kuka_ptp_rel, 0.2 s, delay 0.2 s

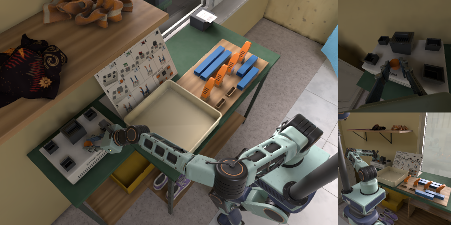R joints -79 75 -72 82 117 33 122, 660 498 126, 70 41 -59, 51 -86 0, 31. Torso joints 314. Base. Camera 101 635 1095, 36 -41 -84, -76 -66 0

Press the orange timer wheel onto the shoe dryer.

PTP_REL {A1 0.28, A2 1.47, A3 -0.03, A4 -0.67, A5 1.27, A6 0.01, A7 -0.05}
GRIP(21.7)
